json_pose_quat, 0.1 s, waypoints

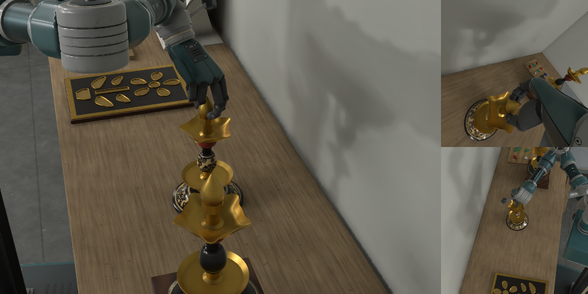R 464 -186 234, 0 1 -100, 61 -79 -1, 28, tips 14 26 124, 24 68 125, 7 69 125, -10 42 56, -22 42 51. Base. Camera 402 -1246 888, 7 81 -58, 100 -8 0
{"arm": {"position": [0.464, -0.186, 0.234], "rotation": [0.004, -0.946, -0.323, -0.001], "gripper": 0.028, "thumb": [0.014, 0.026, 0.124], "index": [0.024, 0.068, 0.125], "middle": [0.007, 0.069, 0.125], "ring": [-0.010, 0.042, 0.056], "little": [-0.022, 0.042, 0.051]}, "base": [0.000, 0.000, 0.000]}

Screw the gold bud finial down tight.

{"arm": {"position": [0.465, -0.186, 0.234], "rotation": [-0.003, -0.991, -0.136, 0.002], "gripper": 0.014, "thumb": [0.016, 0.037, 0.122], "index": [0.023, 0.064, 0.124], "middle": [0.007, 0.064, 0.124], "little": [-0.021, 0.042, 0.050]}}
